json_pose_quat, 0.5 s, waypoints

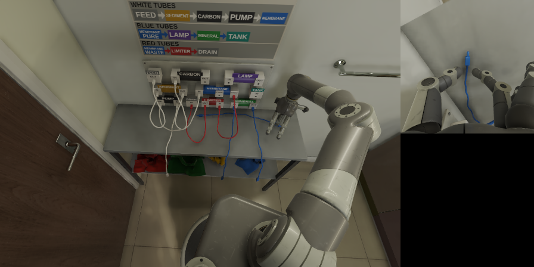R 760 -2 840, 0 -1 -100, -100 9 0, 21, tips 0 -23 176, 30 125 157, 0 21 178, -30 125 157. Base. Head 22 60. Camera 2 182 1768, 47 19 -86, 37 -93 0
{"arm": {"position": [0.760, -0.002, 0.840], "rotation": [0.003, 0.676, -0.737, 0.001], "gripper": 0.021, "thumb": [0.000, -0.023, 0.176], "index": [0.030, 0.125, 0.157], "middle": [0.000, 0.021, 0.178], "ring": [-0.030, 0.125, 0.157]}, "base": [0.000, 0.000, 0.000], "head": [0.382, 1.044]}

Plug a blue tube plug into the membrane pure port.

{"arm": {"position": [0.758, -0.008, 0.802], "rotation": [0.004, 0.670, -0.742, 0.000], "index": [0.030, 0.126, 0.157], "middle": [0.000, 0.021, 0.179], "ring": [-0.030, 0.124, 0.157]}}
